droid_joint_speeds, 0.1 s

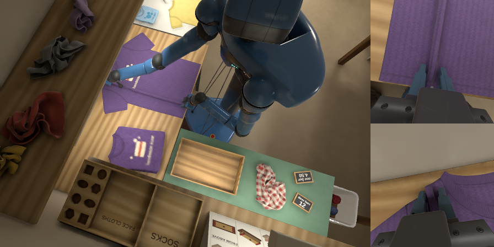R joints 19 42 34 -29 -38 42, 733 -502 20, 51 -48 -71, -69 -73 0, 26. L joints -62 -16 119 -10 -74 19, 282 -82 20, 37 -35 -86, -68 -73 0, 26. Torso joints 672. Base. Camera 494 399 1398, -11 -24 -96, -90 43 0

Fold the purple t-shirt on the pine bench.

[0.02, -0.08, 0.19, 0.09, -0.08, -0.12, 0.79, -0.06, 0.00, 0.01, -0.03, -0.01, 0.06, 0.79, 0.000, 0.000, 0.000, 0.00]
